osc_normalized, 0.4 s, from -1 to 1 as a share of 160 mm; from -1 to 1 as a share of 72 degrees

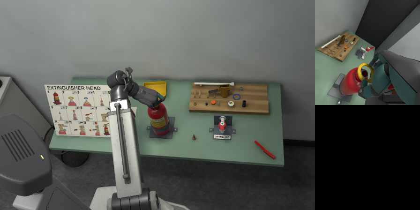R 534 84 261, 11 0 -99, 4 -100 1, 23, tips 16 18 107, 16 80 105, 7 32 73, -8 29 67, -17 31 59. Base. Camera -228 -378 1557, 48 28 -83, 29 -95 -15

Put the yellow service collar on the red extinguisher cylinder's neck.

[0.005, -0.002, -0.034, 0.004, 0.005, 0.000, 0.81, 0.000, 0.000, 0.000, 0.000, 0.000, 0.000, 0.000, 0.000, 0.000, 0.000, 0.000, 0.000, 0.000, 0.000, 0.000, 0.000, 0.000, 0.000]
